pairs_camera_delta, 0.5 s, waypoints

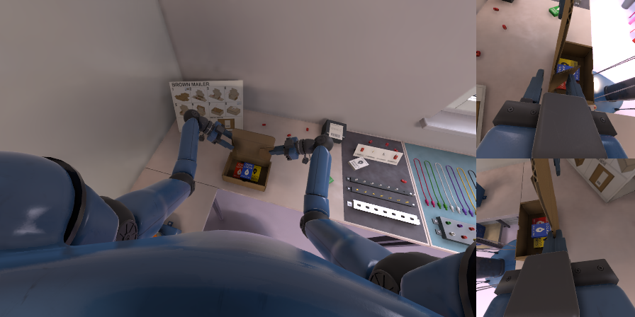R 167 -35 801, -79 10 60, 25 -84 47, 4. L -29 -79 827, 79 46 40, -25 84 -48, 47. Base. Camera 851, 0 -51 -86

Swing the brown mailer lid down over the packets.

R: position x=-1 y=+2 z=-1 rotation rx=+1.0 ry=+0.0 rz=+0.0 grip=-3 | L: position x=-57 y=-16 z=-36 rotation rx=+4.9 ry=-2.3 rz=-0.9 | base forward=+0 left=+0 turn_left=+0.0
